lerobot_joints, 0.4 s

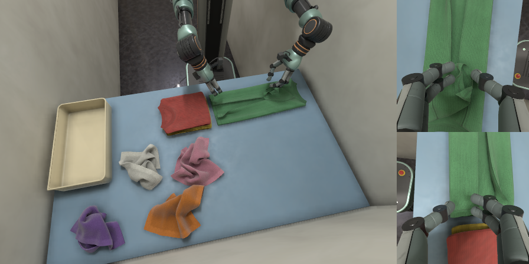R joints 20 -7 71 21 -82 -12, 552 -73 73, 12 47 -88, 96 17 22, 24, tips 0 -21 145, 12 20 146, -12 20 147. L joints 15 5 82 29 -84 9, 547 175 92, 21 -41 -89, -97 -20 -13, 24, tips 0 21 145, 12 -20 146, -12 -20 146. Torso joints 808. Base. Camera 1056 -192 760, -40 3 -92, 8 100 0
{"right_j1.pos": 19.7, "right_j2.pos": -7.0, "right_j3.pos": 70.6, "right_j4.pos": 21.1, "right_j5.pos": -82.3, "right_j6.pos": -12.4, "right_grip.pos": 19, "right_thumb_x.pos": 0.0, "right_thumb_y.pos": -21.0, "right_thumb_z.pos": 145.5, "right_index_x.pos": 11.5, "right_index_y.pos": 20.0, "right_index_z.pos": 146.3, "right_middle_x.pos": -11.5, "right_middle_y.pos": 20.3, "right_middle_z.pos": 146.8, "left_j1.pos": 14.6, "left_j2.pos": 4.7, "left_j3.pos": 82.1, "left_j4.pos": 28.7, "left_j5.pos": -84.3, "left_j6.pos": 9.5, "left_grip.pos": 19, "left_thumb_x.pos": 0.0, "left_thumb_y.pos": 21.4, "left_thumb_z.pos": 145.1, "left_index_x.pos": 11.5, "left_index_y.pos": -20.3, "left_index_z.pos": 146.2, "left_middle_x.pos": -11.5, "left_middle_y.pos": -19.8, "left_middle_z.pos": 146.3, "t1.pos": 807.8, "forward.pos": 0.0, "left.pos": 0.0, "turn_left.pos": 0.0}

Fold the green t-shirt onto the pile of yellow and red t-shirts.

{"right_j1.pos": 19.7, "right_j2.pos": -7.8, "right_j3.pos": 78.5, "right_j4.pos": 20.2, "right_j5.pos": -89.7, "right_j6.pos": -9.4, "right_grip.pos": 19, "right_thumb_x.pos": 0.0, "right_thumb_y.pos": -20.7, "right_thumb_z.pos": 145.9, "right_index_x.pos": 11.5, "right_index_y.pos": 19.5, "right_index_z.pos": 146.3, "right_middle_x.pos": -11.5, "right_middle_y.pos": 19.6, "right_middle_z.pos": 146.1, "left_j1.pos": 15.4, "left_j2.pos": 5.2, "left_j3.pos": 89.1, "left_j4.pos": 29.1, "left_j5.pos": -91.3, "left_j6.pos": 13.1, "left_grip.pos": 20, "left_thumb_x.pos": 0.0, "left_thumb_y.pos": 22.2, "left_thumb_z.pos": 145.1, "left_index_x.pos": 11.5, "left_index_y.pos": -20.5, "left_index_z.pos": 146.2, "left_middle_x.pos": -11.5, "left_middle_y.pos": -20.8, "left_middle_z.pos": 146.5, "t1.pos": 764.1, "forward.pos": 0.0, "left.pos": 0.0, "turn_left.pos": 0.0}
